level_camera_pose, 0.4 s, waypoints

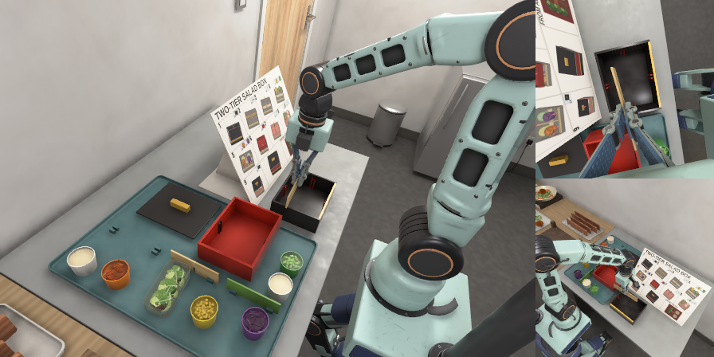R 148 531 649, 2 100 5, 93 0 -37, 3. Base. Camera 663, 8 64 76, 99 -12 0
R537633412502600505593500463003 B500500500

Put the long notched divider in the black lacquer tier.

R545638422503600506591500458000
